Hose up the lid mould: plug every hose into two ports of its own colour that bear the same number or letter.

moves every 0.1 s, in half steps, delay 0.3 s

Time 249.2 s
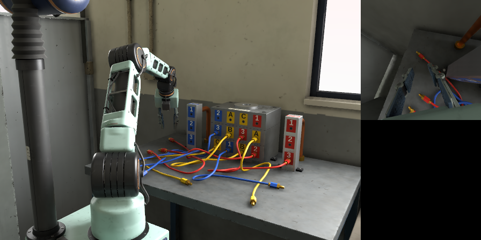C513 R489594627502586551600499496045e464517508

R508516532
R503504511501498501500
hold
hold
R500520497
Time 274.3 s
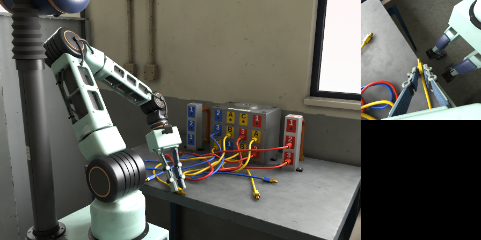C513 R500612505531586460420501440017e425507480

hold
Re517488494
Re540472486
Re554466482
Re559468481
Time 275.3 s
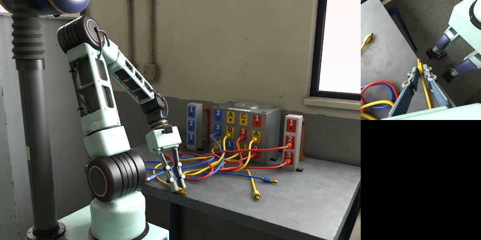C513 R500612505531586460420501440017e438499475

R516486512500486500500e521490486
R526478522501476501500
R535470527501468501500
R538466530500466500500
R537466528500466500500
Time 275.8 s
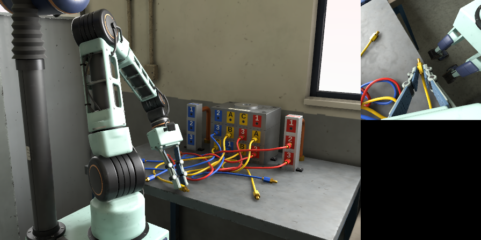C513 R502610507534586463425501434017e449495472

R534466525500464500500
R532464524501464499500
R529464524501466499500
R528464523500466500500
R528462523499466499500
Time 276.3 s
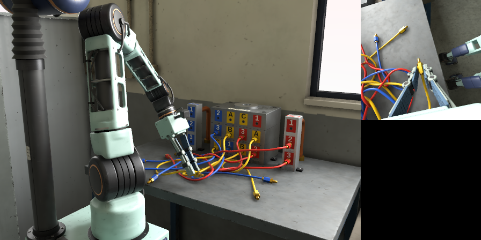C513 R512601515543587476450500413017e455491464

R529462524499466499500
R528462526500466500500
R528462529500466500500
R528460531501466499500
R531456534501466499500
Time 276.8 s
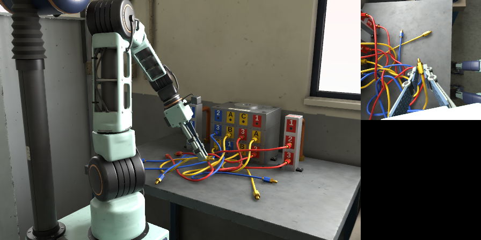C513 R520591521549587490481500402017e462489454

R533452535500466500500
R531452537500466500500
R530454538500466500500
R530460536500466500500
R528466537500466500500
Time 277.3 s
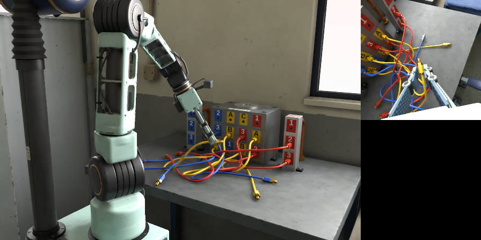C513 R528579531549587507513500401017e468488447

R526474534501466499500
R524484530501464499500
R524492527500464500500
R522498526500466500500
R522500526500466500500
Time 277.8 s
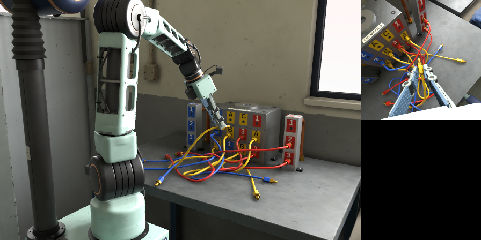C513 R535569540545587522544500410017e469488447

R524502524500464500500
R525502531501464499500
R533504541501466499500
R542504555501470499500
R550508567500480500500
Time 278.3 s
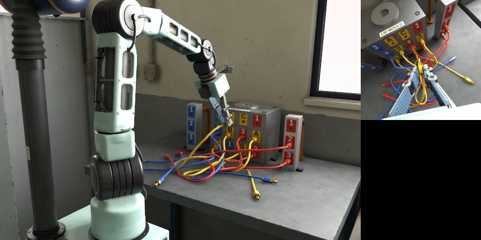C513 R542569548535587535570500429017e466489453

R547510567500488500500
R533510550501496499500
R521504530
R513498518
R509498514
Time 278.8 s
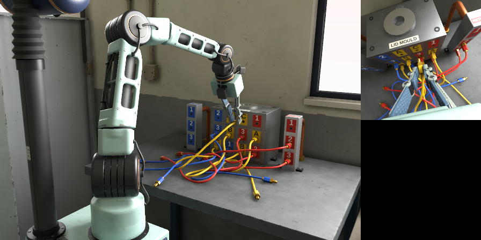C513 R554572563528587540583500444017e468495476

hold
hold
hold
R504504501
R507510504
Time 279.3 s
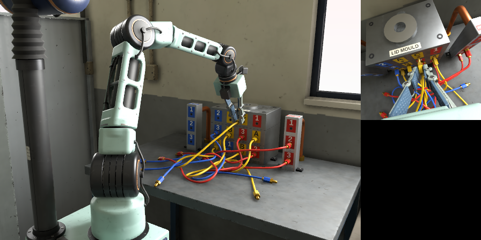C513 R556572567529586541582500443017e470498481

R510510509499500499500
R509502514
R509500514
R510500512
R507498510
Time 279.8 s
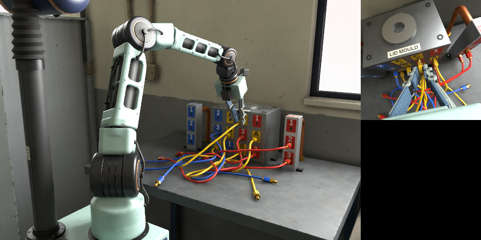C513 R558574569529587541582499443017e471499483

hold
R507500507
hold
R509500508
R512500516
R518500525
R521500527
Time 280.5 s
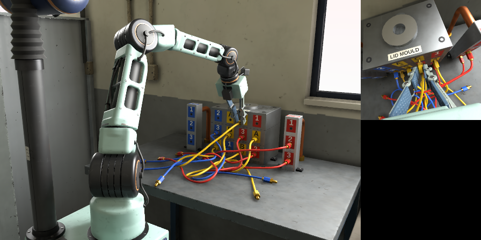C513 R558574570528587540583499444017e472500485

R524498533
R527498536
R528498537
R526498534
R523498532
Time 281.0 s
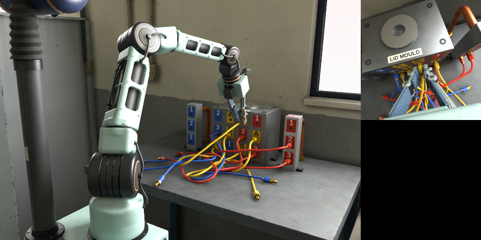C513 R559574571527589538583499444017e474503489

R512498516e488494495
R503498503
R498498496
R494498492
hold
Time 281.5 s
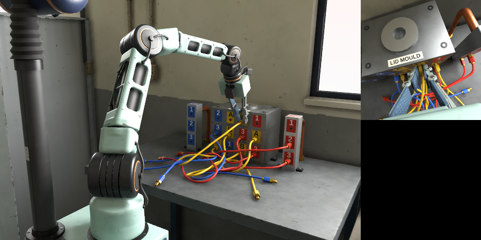C513 R561574573527588538583499444017e475504491

hold
hold
R499498499500500500500
hold
hold
